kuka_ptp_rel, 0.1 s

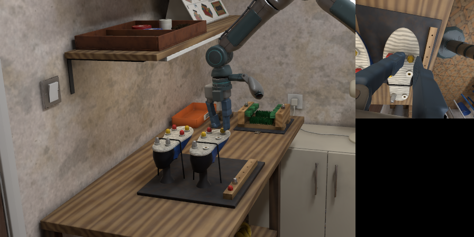R joints 19 46 89 1 49 -86, 602 -194 1001, -5 3 -100, -92 39 6, 24. Torso joints 303. Camera 476 1542 1557, 16 -94 -29, -99 -15 -5

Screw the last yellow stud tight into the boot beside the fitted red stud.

PTP_REL {A1 -0.30, A2 0.07, A3 0.23, A4 -1.51, A5 -0.67, A6 -11.87}
